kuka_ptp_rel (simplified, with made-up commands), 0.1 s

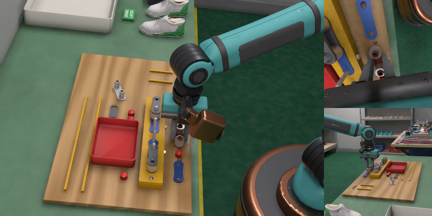R joints 0 -2 109 0 72 -67, 628 3 28, 0 0 -100, -92 39 0, 21. Camera 1132 929 972, -33 -70 -63, -93 35 10

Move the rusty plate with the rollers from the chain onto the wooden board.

PTP_REL {A1 -0.02, A2 0.05, A3 -0.03, A4 -0.02, A5 0.00, A6 0.01}
GRIP(34.1)
